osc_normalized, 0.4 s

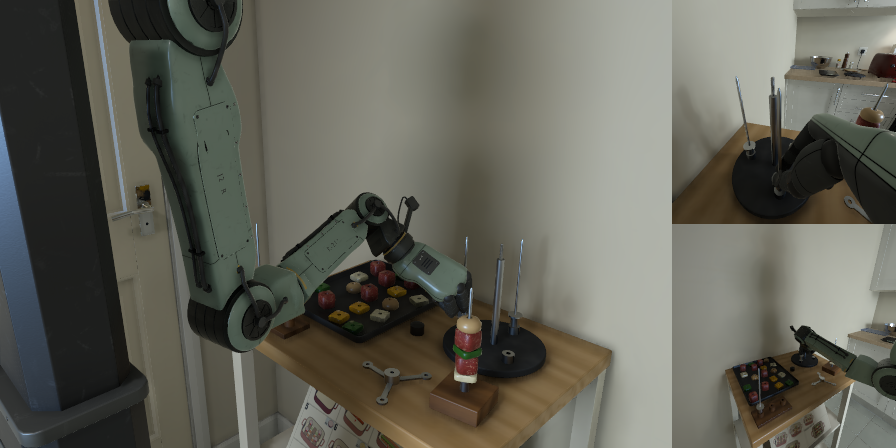R 586 -69 91, 54 -5 -84, -8 -100 0, 0, tips 19 45 149, 22 64 151, 8 54 76, -14 52 67. Base. Camera -253 -614 584, 65 69 -32, 73 -69 -1

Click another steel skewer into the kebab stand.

[-0.004, -0.009, -0.079, 0.000, 0.000, 0.000, 0.99, 0.000, 0.000, 0.000, 0.000, 0.000, 0.000, 0.000, 0.000, 0.000, 0.000, 0.000, 0.000, 0.000, 0.000, 0.000]
